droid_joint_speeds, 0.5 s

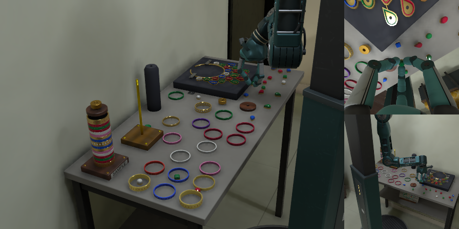R joints 47 -3 103 40 -97 98, 327 -159 72, 1 0 -100, -74 -67 0, 11, tips 0 -13 152, 12 7 152, -13 8 152. Torso joints 777. Base. Camera -603 914 739, 69 -53 -49, -62 -78 -5

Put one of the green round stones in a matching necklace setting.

[-0.45, 0.39, -0.44, -0.05, 0.30, 0.30, 1.00, 0.000, 0.000, 0.000, 0.000, 0.000, 0.000, 0.000, 0.000, 0.000, 0.000, 0.000, 0.000, 0.000]
